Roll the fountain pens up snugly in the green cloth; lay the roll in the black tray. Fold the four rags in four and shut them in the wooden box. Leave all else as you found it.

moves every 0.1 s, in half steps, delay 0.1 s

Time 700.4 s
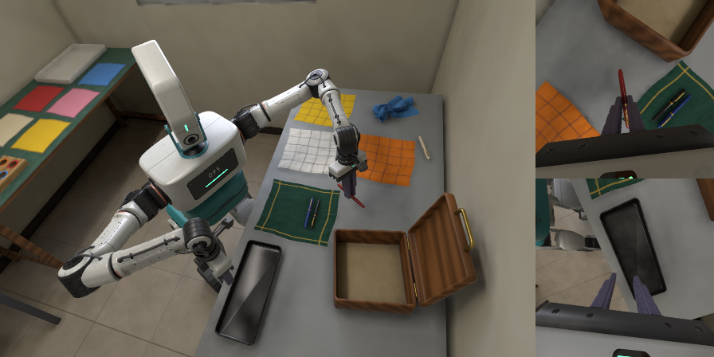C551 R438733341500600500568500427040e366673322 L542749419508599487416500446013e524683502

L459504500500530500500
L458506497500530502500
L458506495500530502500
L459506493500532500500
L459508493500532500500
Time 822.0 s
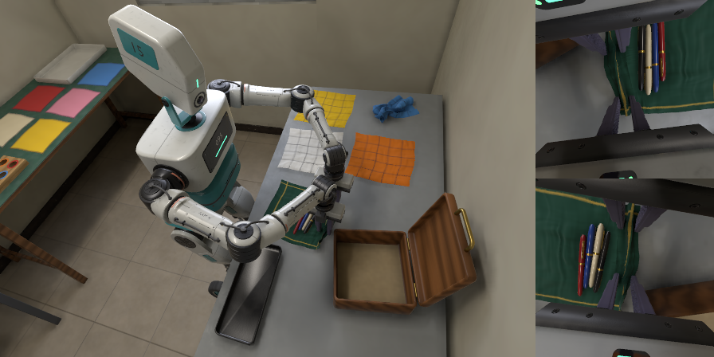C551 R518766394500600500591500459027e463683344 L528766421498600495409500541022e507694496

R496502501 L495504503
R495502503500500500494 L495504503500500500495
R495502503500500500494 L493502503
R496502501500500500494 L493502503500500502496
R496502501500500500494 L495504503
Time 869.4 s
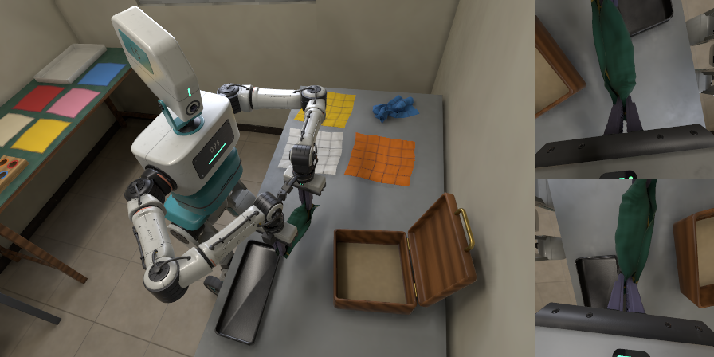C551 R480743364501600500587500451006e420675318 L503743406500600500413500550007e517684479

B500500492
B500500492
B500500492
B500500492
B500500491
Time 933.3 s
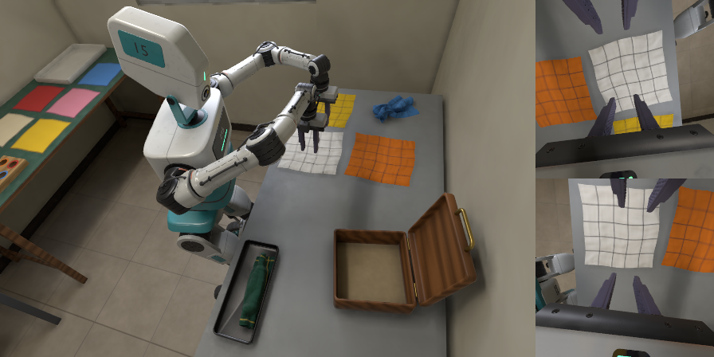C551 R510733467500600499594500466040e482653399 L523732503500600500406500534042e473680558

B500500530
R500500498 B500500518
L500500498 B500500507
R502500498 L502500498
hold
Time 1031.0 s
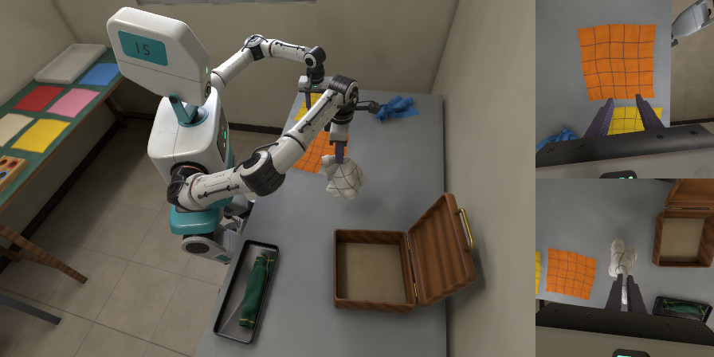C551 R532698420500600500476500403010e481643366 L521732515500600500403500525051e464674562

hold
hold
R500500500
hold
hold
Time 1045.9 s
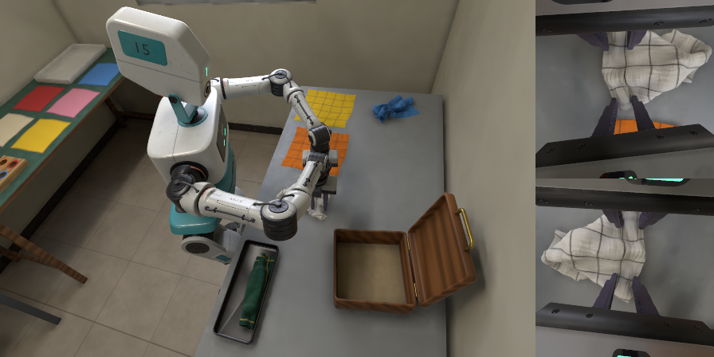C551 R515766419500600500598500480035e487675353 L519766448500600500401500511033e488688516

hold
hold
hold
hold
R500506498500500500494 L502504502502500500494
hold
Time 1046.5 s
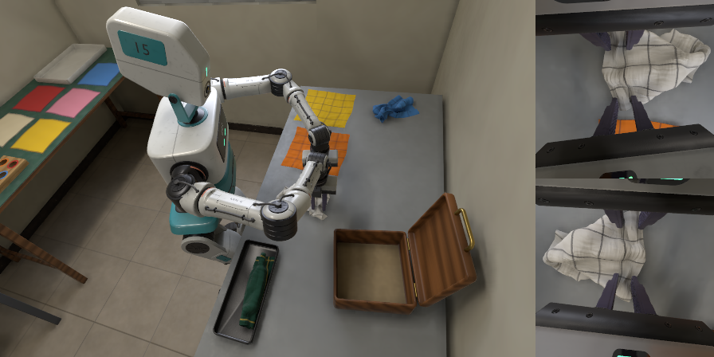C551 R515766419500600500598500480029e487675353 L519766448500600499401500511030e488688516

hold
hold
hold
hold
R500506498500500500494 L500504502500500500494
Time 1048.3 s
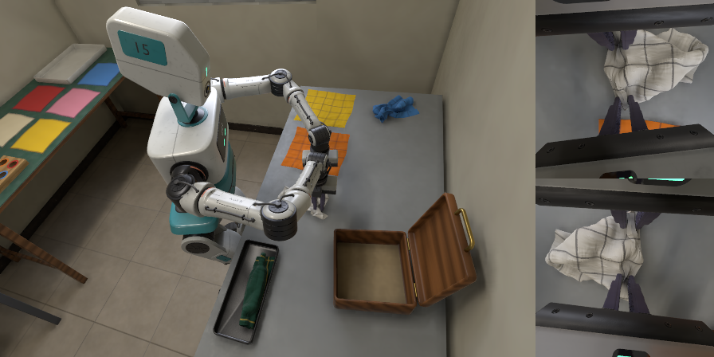C551 R515766419500600500598500480015e487675353 L519766449500600500401500511018e488688516

R500506498500500500503
R498506500500500500497
hold
hold
hold
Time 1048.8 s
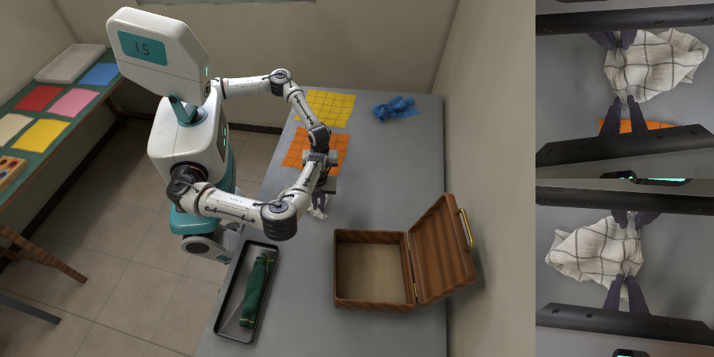C551 R515766419500600500598500480015e487675353 L519766448500600500401500511018e488688516

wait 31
R500506498500500500496 L500504500500500500493
hold
R498506498500500500496
L500504502502498500504
R500506498500500500497
L500504500500500500500
R498506498500500502492 L500504500500502502497
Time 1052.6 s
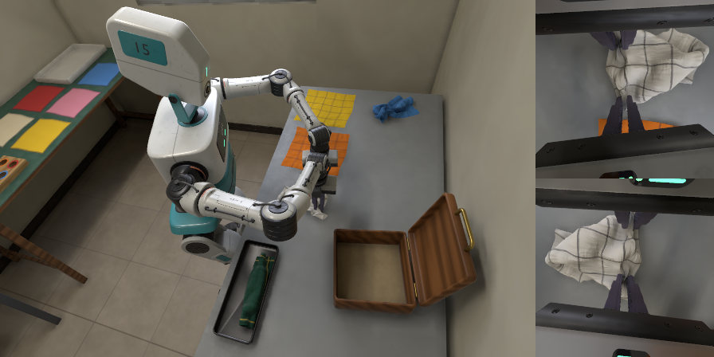C551 R515766419500600500598500480012e487675353 L519766448500600500400500510011e488688516

R498506498500500502497
L500504502500500500496
hold
hold
hold
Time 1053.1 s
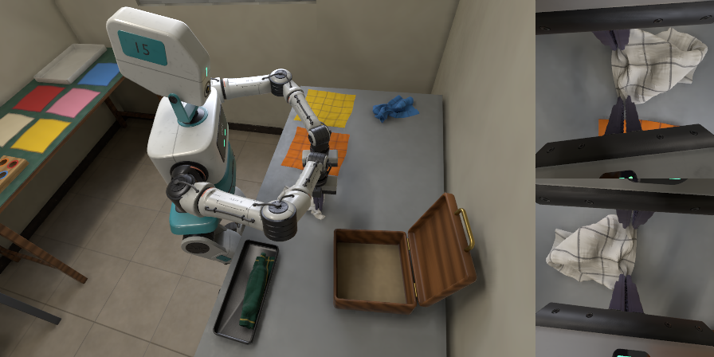C551 R515766419500600500598500480004e487675353 L519766448500600500401500511006e488688516

R500500500500500500500 L500500500
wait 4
R500502500500500500495 L500502500500500500495
hold
hold
hold
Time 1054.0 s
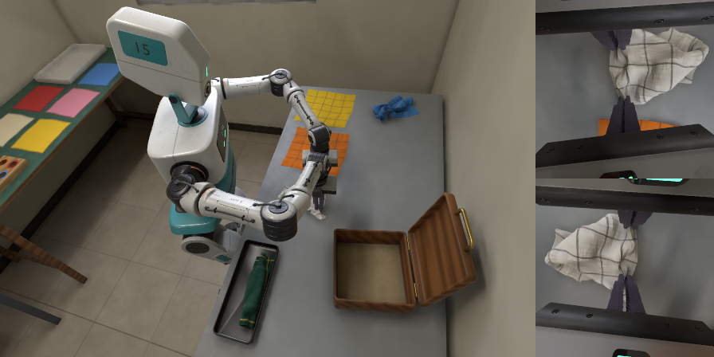C551 R515766419500600500598500480006e487675353 L519766448500600500401500511002e488688516

hold
hold
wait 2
R500496500500494500500 L500492500500504500500
R498488500500490500500 L500484502500510500500
R496478499 L499474504
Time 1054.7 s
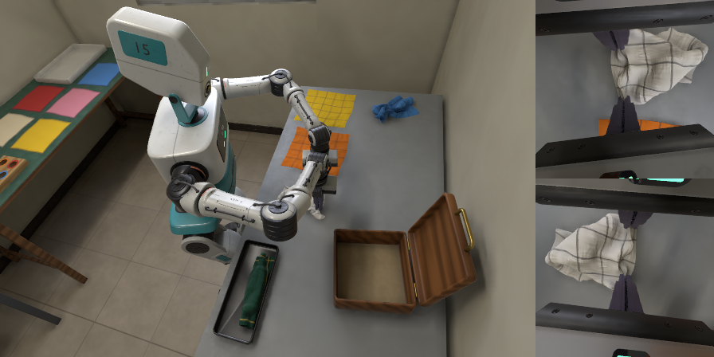C551 R515765419500600500598500482002e487674353 L519765448500600500401500512002e488688516

R496468499 L497468503
R494462499 L495462503500502500500
R490456498500502502500 L493456505
R488448499 L491450504500502500500
R485444501500502500500e491468496 L491444506500504500500
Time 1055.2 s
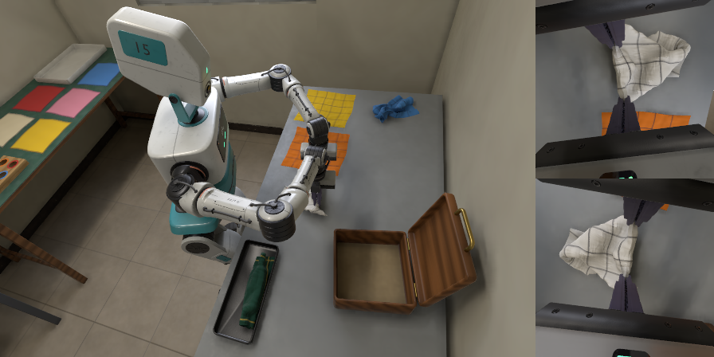C551 R513756418500600500599500484002e485671351 L518756449500600500401500516002e488683518

R482442500498504500500 L486440507
R480440500 L484440507502502500500e496464509
R477440501500502500500 L483442505502504500500e494460507
R475442501500502500500 L479440504e494464509
R471442500500504502500 L476440505
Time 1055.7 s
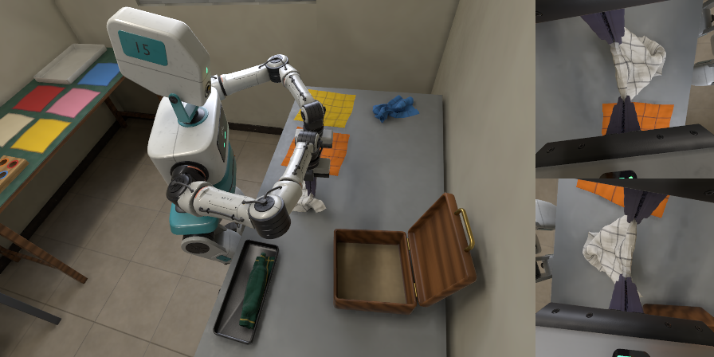C551 R508740419501600500598499481002e482662348 L514740451501600500402501519002e487674521

R471442500 L477442503500502500500
R469444500500502502500 L475446503500504500500
R469444500498502502500 L472446504502504502500
R467446499498502502500e484468499 L472446506502504500500
R465448499498502500500e482468496 L470448506
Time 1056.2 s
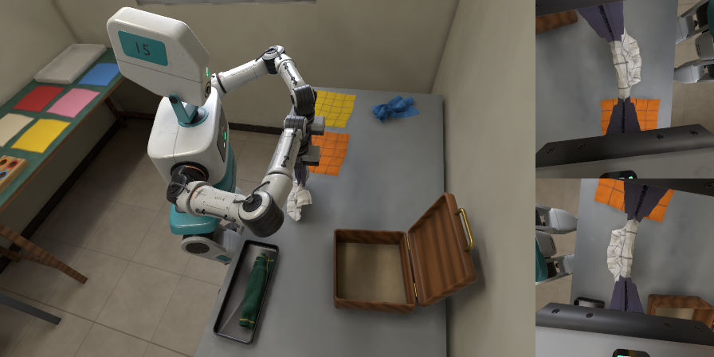C551 R500724419500600501598500479002e478655347 L507724451500600499402500521002e485667523

R463450500498504500500e484472497 L468448506502502500500
R461452500e484474499 L466450505
R459454500e484476499 L464454507502502500500
R459456500500502502500e484476499 L462456506e486460507
R460462498 L464460505502502500500e480450506
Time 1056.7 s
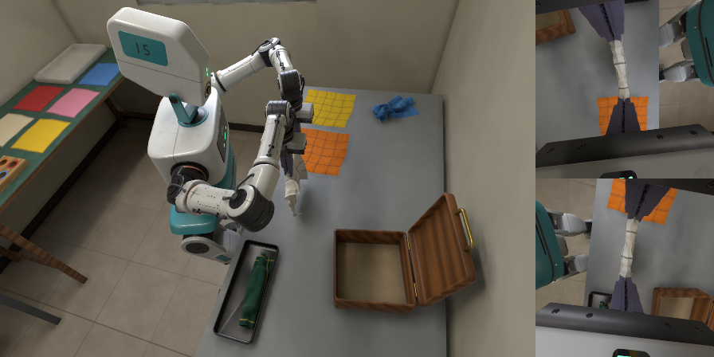C551 R490710419501600501597499477002e473647346 L498710452500600499403501523002e483659524

R464466498498502502500 L466466505e483462505
R467472499 L472472506e489478504
R474478499 L476476505
R478484497 L483482505502502500500
R484490497 L487490503
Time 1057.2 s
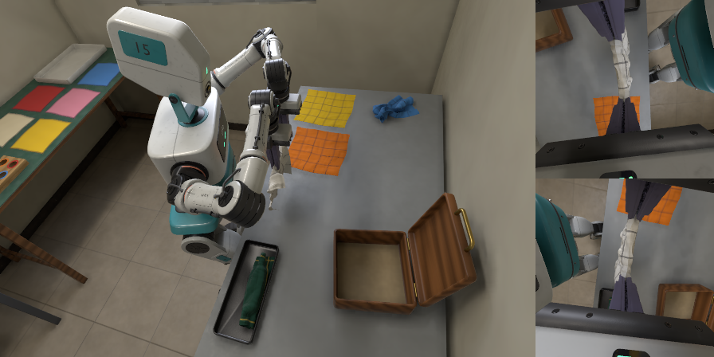C551 R481701420501600501597499476002e470642345 L489701452500600499403501524002e479650525

R492496498 L495496505
R498500498498502502500
hold
R499502496498500502500 L502500502
hold
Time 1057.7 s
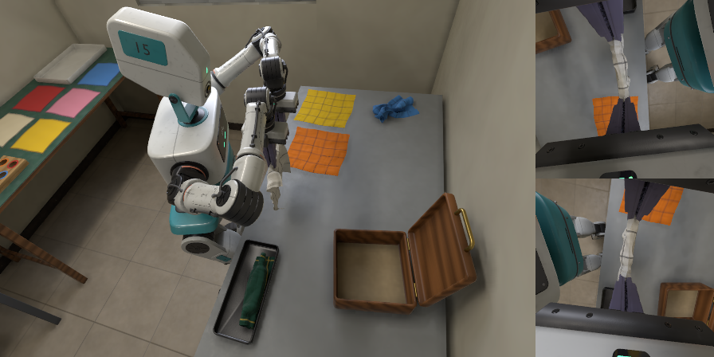C551 R479699420500600501597500475002e469641345 L487699452500600499403500525002e479650525

hold
hold
hold
hold
hold
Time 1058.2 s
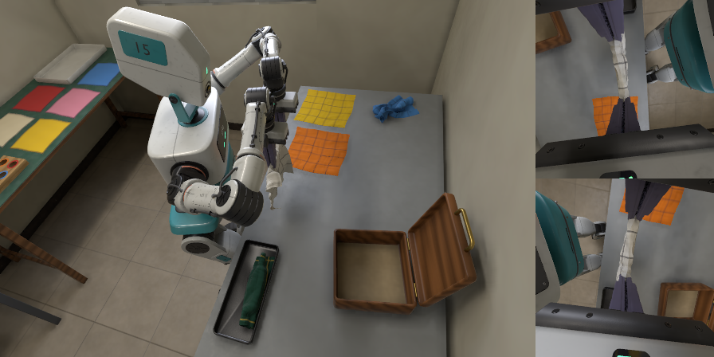C551 R478699420500600501597500475002e469641345 L487699452500600499403500525002e479650525

hold
hold
hold
hold
hold
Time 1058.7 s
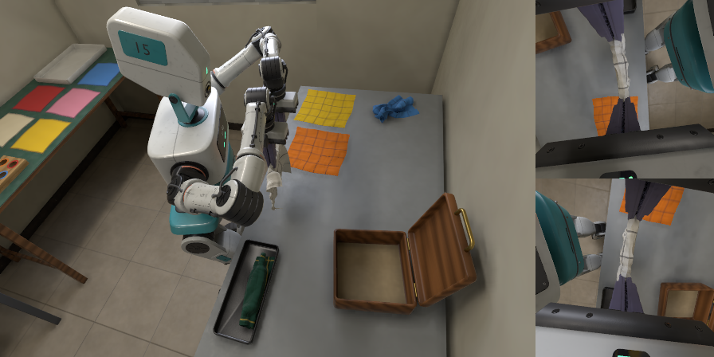C551 R478699420500600501597500475002e469641345 L487699452500600499403500525002e479650525

hold
hold
hold
hold
hold
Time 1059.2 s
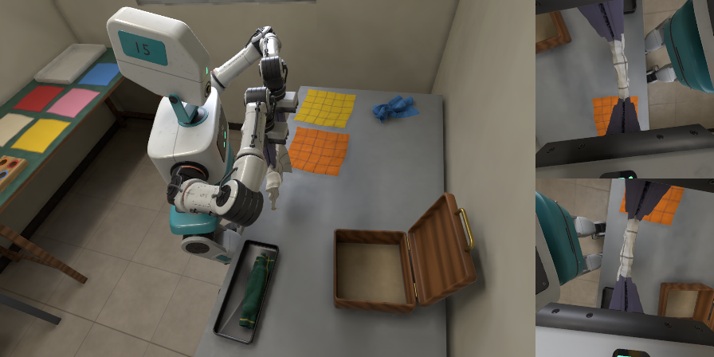C551 R478699420500600501597500475002e469641345 L487699452500600499403500525002e479650525

hold
hold
hold
hold
hold
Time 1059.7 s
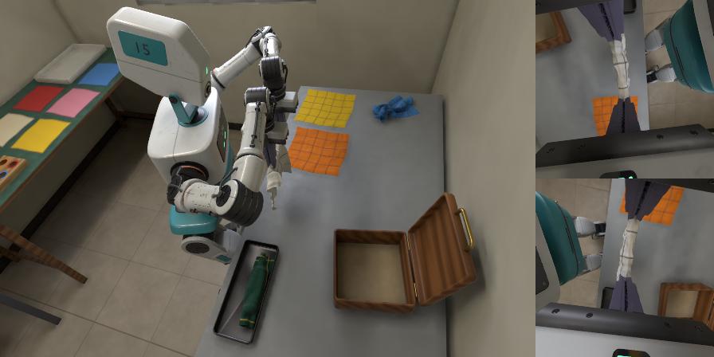C551 R478699420500600501597500475002e469641345 L487699452500600499403500525002e479650525

hold
hold
hold
hold
hold
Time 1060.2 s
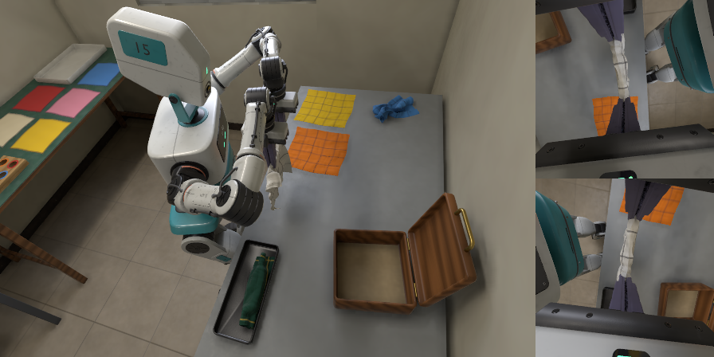C551 R478699420500600501597500475002e469641345 L487699452500600499403500525002e479650525

hold
R495504497 L495504503
R486506497 L487506501
R480508498 L480508500
R476512499 L476510499
R475516501 L476514499
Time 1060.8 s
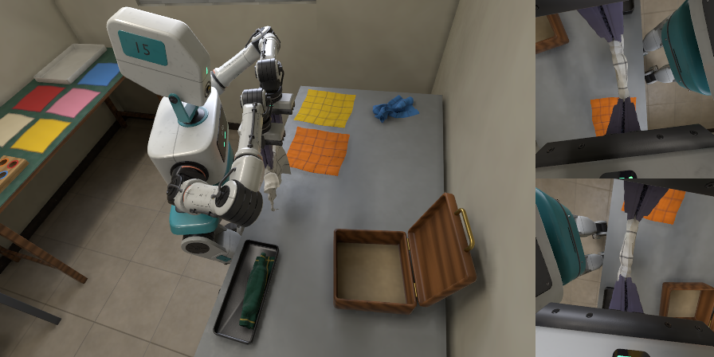C551 R475700419500600500597500475002e469641345 L483700452500600500403500525002e479649525

R477518501 L478520497
R485524501 L486526497
R494532501 L494532499
R502542498e505510497 L502540498e505514505
R511546496 L511546496
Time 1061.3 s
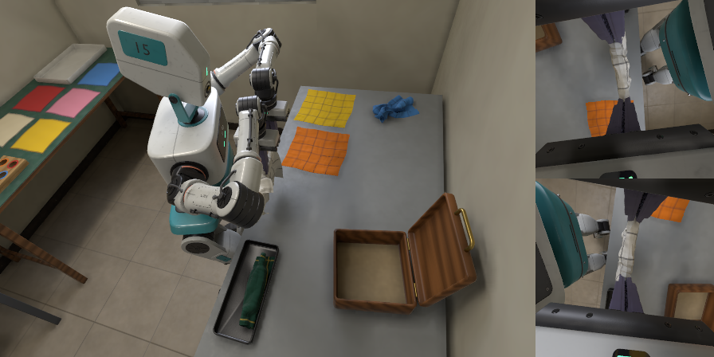C551 R471707420500600500597500475002e469642345 L479707451500600500403500525002e479651525

R523540497500500498500 L523542497498500498500
R537534500499500496500 L535534499
R547530502497500493500 L547530502499500496500
R551530503497500493500 L551530503497500493500
R549530500499500494500 L549530500498500491500
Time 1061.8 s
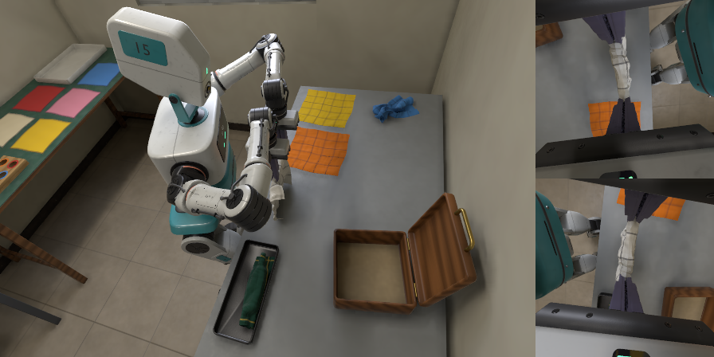C551 R480717420503600499597497475002e473647345 L488717451502600499403503525002e482657526

R545530499500500492500 L547532500498500491500
R544532497498500491500e511508506 L543532499498500491500
R543534499498500491500e510506510 L543532501498500491500
R543536501498500491500 L543534501498500491500
R541536499498500489500 L541536499498500491500e502510502
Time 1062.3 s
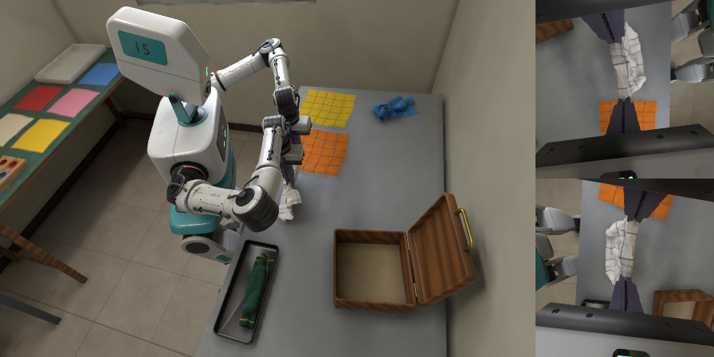C551 R493726420509600498596490475002e476650347 L501726451510599497404510525002e483662527

R541534499496500489500 L541536499498500489500e502510502
R540534496496500489500 L541534499498500489500
R541536499498500489500 L541536499496500489500
R541536499498500489500 L541536499496500489500
R539536498496500489500 L539536498497500487500
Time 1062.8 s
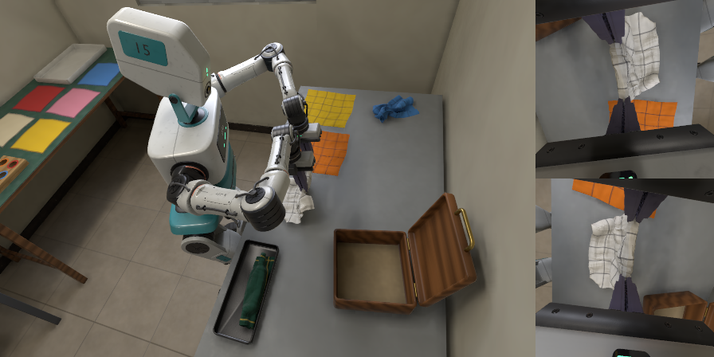C551 R504736419518598495595481476002e480655349 L512736451518598495405519524002e484667528

R537538498497500487500 L539538500497500487500
R539538498497500487500 L539538500497500487500
R539538500497500487500 L539538500497500487500
R539538498495500485500e514510519 L539536498497500485500
R537536498495500485500 L539536498495500485500
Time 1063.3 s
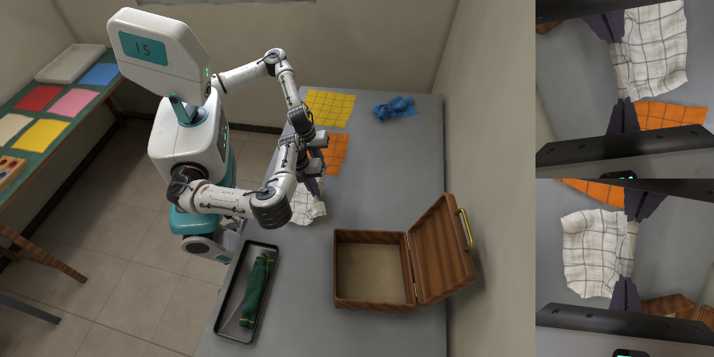C551 R515747419530595492592469476002e484660353 L523747451530595492408531524002e485673529

R537534498497500485500 L537536498495500485500
R535534497497500487500 L535534497497500487500
R534530495497500487500 L531530496497500487500
R529526496497500487500 L529528498497500487500
R525524497496500489500 L527524498497500487500
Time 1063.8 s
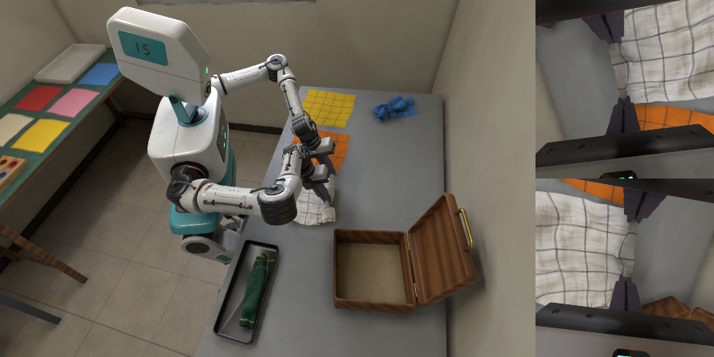C551 R525756419542590489587457477002e487664358 L533756450542590489413543523002e485680529

R523522499498500489500 L523520499496500489500
R521518498498500491500 L519518498498500491500
R517514497498500491500 L517514497497500493500e503502497
R513512499e503506503 L515512499499500494500e500502498
R509508498499500496500e503498507 L510508500499500494500
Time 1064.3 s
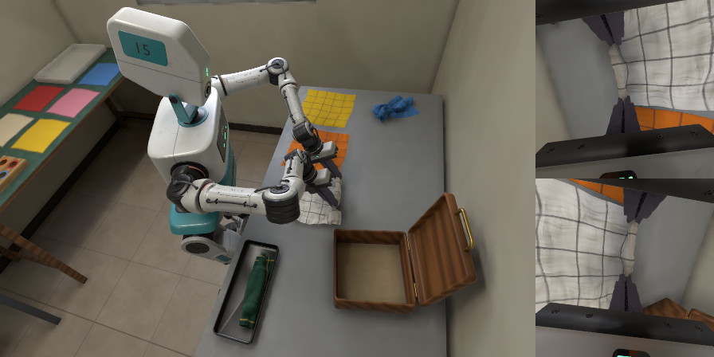C551 R530761418549586487583449479002e489668361 L538761450549586487417551522002e485683529

R504504499e502496509 L504504499
Re501502504
hold
hold
hold
hold
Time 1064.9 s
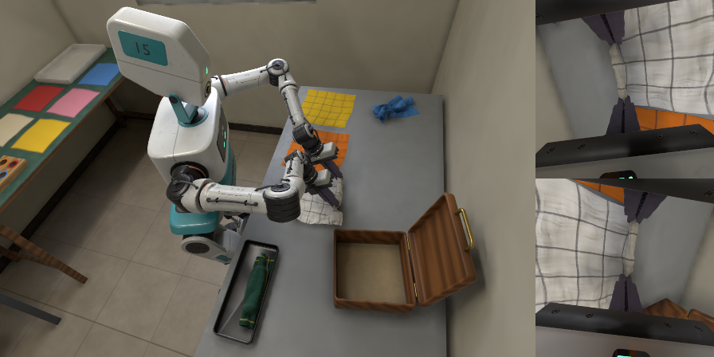C551 R531762418550585487583448479002e489668362 L539762450551585487418552521002e485684529

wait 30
R502500498500500500510 L502500500500500500510
hold
R500500500
hold
hold
hold
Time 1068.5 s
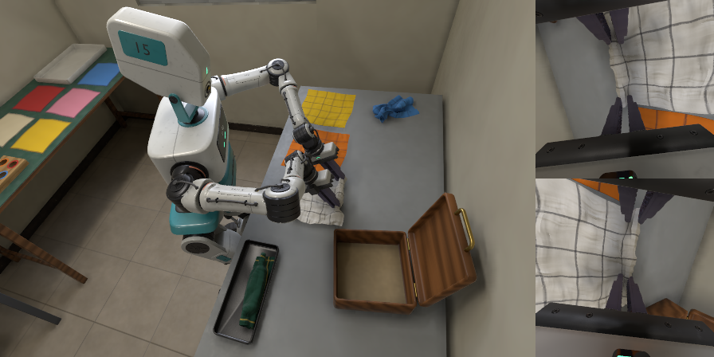C551 R531762418550586487583448479012e489668361 L540762450551585487418552521012e485684529

R500498500500500500508 L500498500500500500508
R502496498
R504496499500500498512 L504496499500500500512
R509494498 L509494498
R507492497 L507490497
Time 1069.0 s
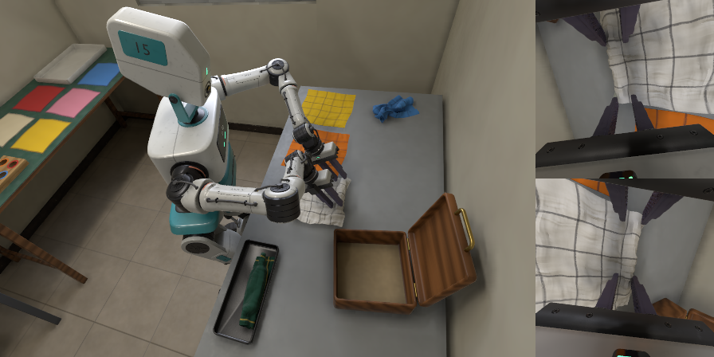C551 R532762418551585487583448479032e489668361 L540762450551585487418552521032e485684528

R504488499 L504488499
R498482502 L498482500
R489474504 L489476504
R487474503500500502500 L487474505
R491480502501500506500 L493480503501500504500
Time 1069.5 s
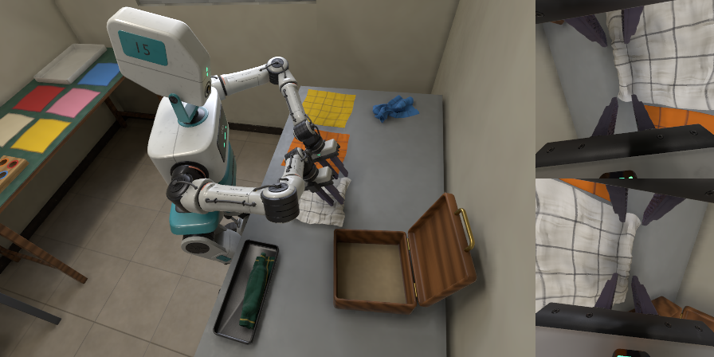C551 R532757418551585487582448479032e488666360 L540757450551585487418552521032e485682529

R496484501502500509505 L496484501502500509505
R498482500503500513500 L496482501505500513500
R496478501505500517509 L496478501506500518509
R494474501506500520500 L494474499506500522500
R490474500506500522500 L491472502506500522511
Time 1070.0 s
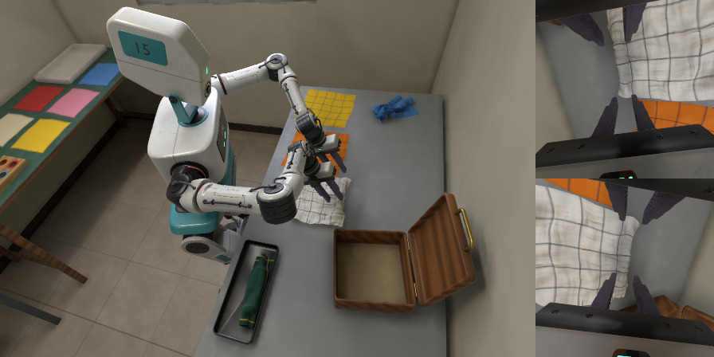C551 R530751418542590489587457478041e487663358 L538751450542590489413544523032e486678528

R485472495506500522500 L485470501506500522500
R475472491506500522504e486484481 L479472502506500522500
R466472485507500524500 L471474502506500522500
R461472481507500524500 L467474503506500522504e502480482
R456474478506500522500 L463472502506500522500
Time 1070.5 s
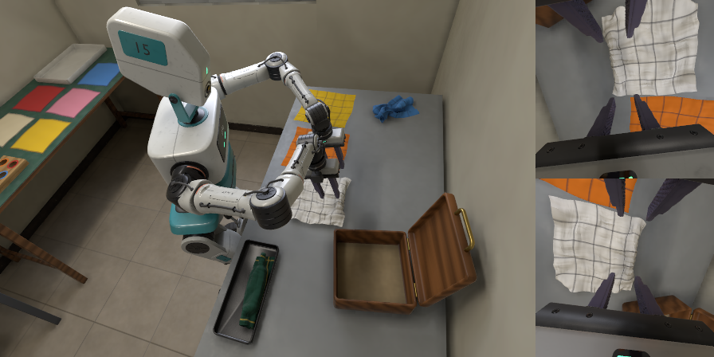C551 R524744416522597495594478476045e483660352 L533744451522597494406523525043e486674523

R450476475504500521504 L458474503506500522500
R450478475504500519500 L458478503506500520500
R458482477505500515500 L465482503505500515503
R469488483504500511500 L473488500504500511500
R480492490500500508500 L484494501502500509500
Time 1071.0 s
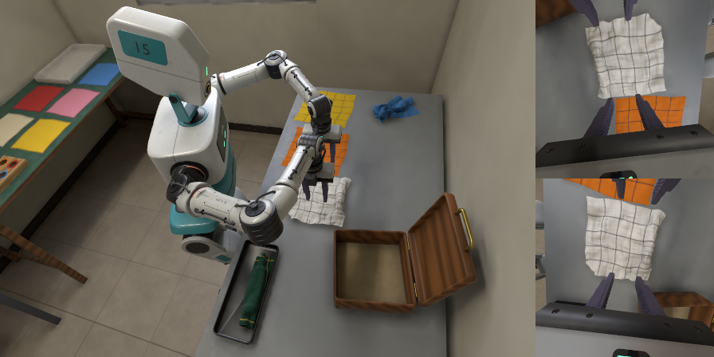C551 R512737410504600500597496475049e478659343 L523737451504600499403504525050e487670520

R491498494 L492498500
R498500498
L500500500
hold
R500512500 L502512500
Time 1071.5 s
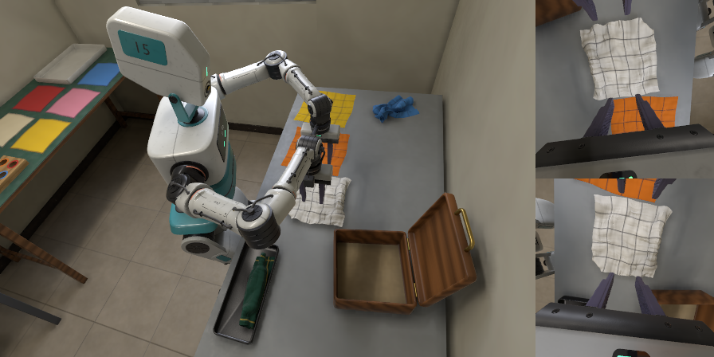C551 R509736408500600500597500475049e477660341 L520736451500600499403500525050e487670519

R500536500 L500536500
R500560500500500500497e508520502 L500560500500500500497
R500578500e511528504 L502576500e504532499
R500580500e512532502 L500580500e502532498
R500570498e511528504 L500570500
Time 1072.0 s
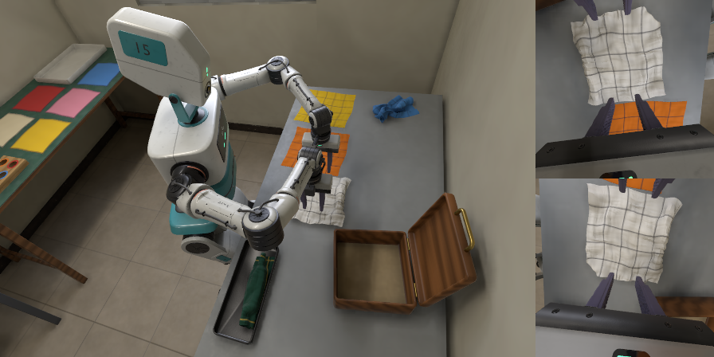C551 R509751408500600499597500475049e478664342 L521750451500600500403500525047e487676519

R500554500 L500556500
R500540500 L500540500
R500528500 L500530500
R500524500 L500524500
R500522500 L500520500
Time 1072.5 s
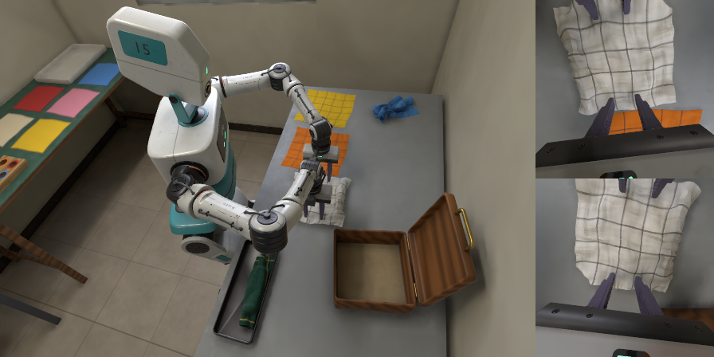C551 R509763408500600500597500475046e481670343 L521763451500600499403500525047e488683518

R500518500 L500516500
R500510500 L500510500
R500506500 L500508500
L500504500500500500497
R500506500
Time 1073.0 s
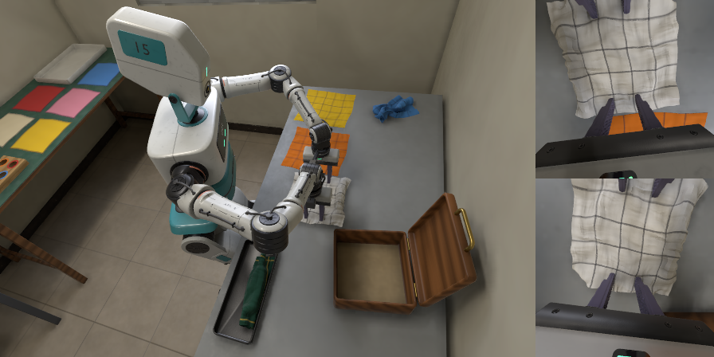C551 R509766408500600500597500475046e481672343 L520766451500600499403500525047e488685518

R500506500500500500493 L500504500500500500492
hold
hold
hold
hold
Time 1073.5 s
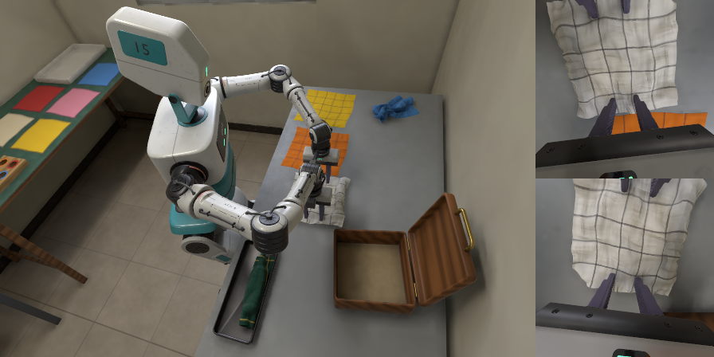C551 R509766408500600500597500475039e482672344 L520766451500600500403500525040e488685518

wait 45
R500506498500502500493 L500504500500500500493
hold
hold
R500504498500500500504
hold
hold
R500506500500500500497
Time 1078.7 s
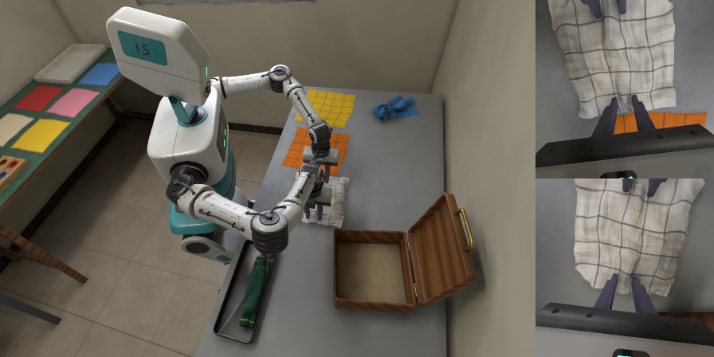C551 R509766408500600500597500475033e482672344 L520766451500600500403500525033e488685518

hold
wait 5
R500504498500500500503
hold
hold
hold
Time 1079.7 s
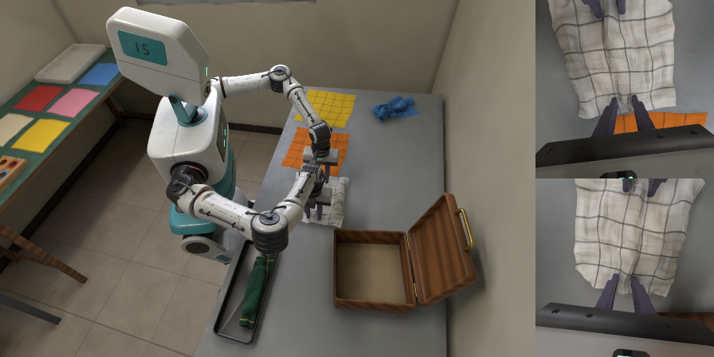C551 R509766408500600500597500475030e482672344 L520766451500600500403500525033e488685518

R500506500500500500497
hold
hold
R500506498502500500509
hold
hold
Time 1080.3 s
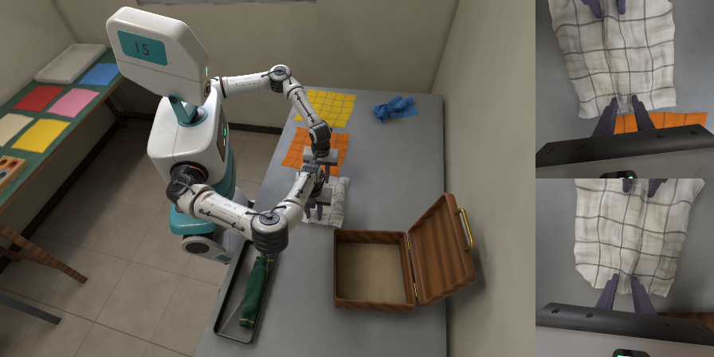C551 R509766408500600500597500475030e481672343 L520766451500600500403500525033e488685518

hold
hold
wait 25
R498506500500500500493 L500504500500500500493
hold
hold
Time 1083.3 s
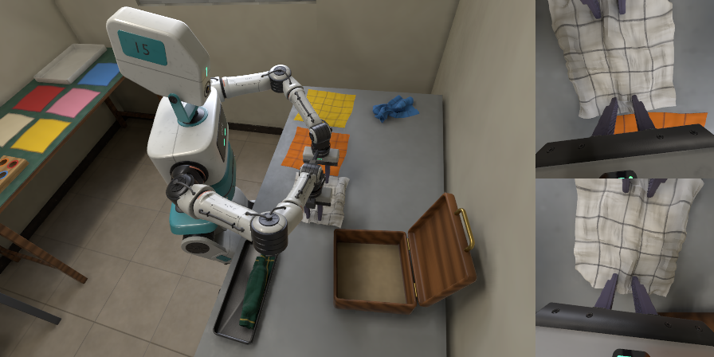C551 R509766408500600500597500475032e481673343 L520766451500600500403500525032e488685518

R498506500500500502504
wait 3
R500506498500500500497
hold
hold
R500506498500500500509
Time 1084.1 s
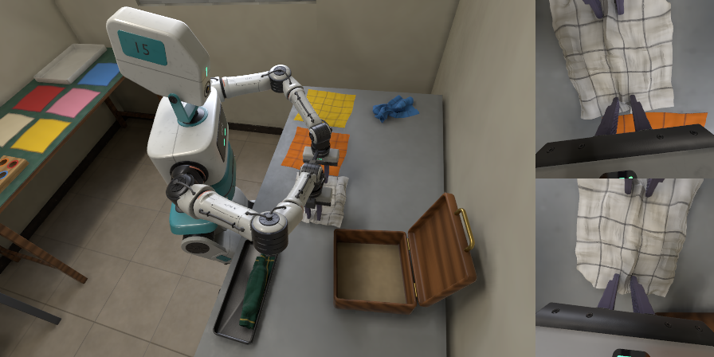C551 R509766408500600500597500475026e481673343 L520766451500600500403501525026e488685518

hold
hold
hold
hold
hold
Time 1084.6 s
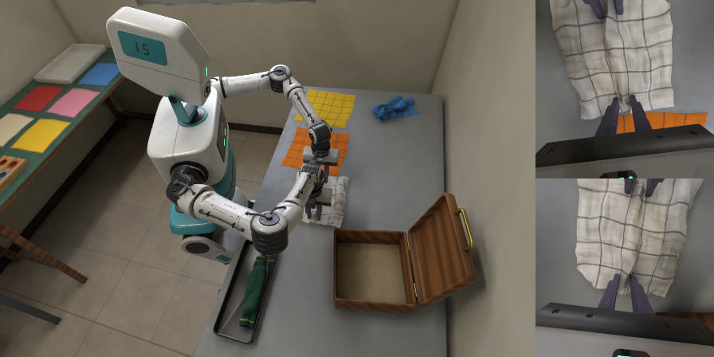C551 R509766408500600500597500475025e481673343 L520766451500600500403501525026e488685518

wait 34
R498506500500500500493 L500504500500500500493
hold
hold
R498506498500500502504 L500504500500500500504
hold
hold
